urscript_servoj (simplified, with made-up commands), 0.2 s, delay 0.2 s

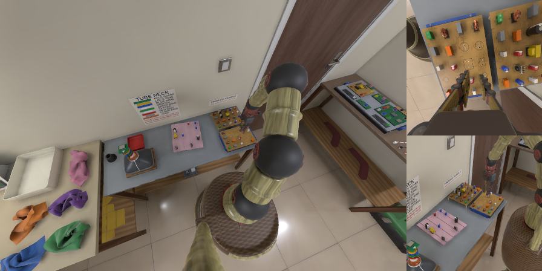R joints 27 25 39 87 1 28 -114, 527 -251 100, 1 0 -100, 100 -6 1, 24. Torso joints 268. Camera 40 173 1002, 47 -11 -88, -22 -97 0
servoj([0.4710, 0.4447, 0.6752, 1.5178, 0.0136, 0.4961, -1.9918])
rq_move(208)
set_torso([0.268])

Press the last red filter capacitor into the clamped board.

servoj([0.3051, 0.4503, 0.6691, 1.5111, 0.0102, 0.5058, -1.5044])
rq_move(203)
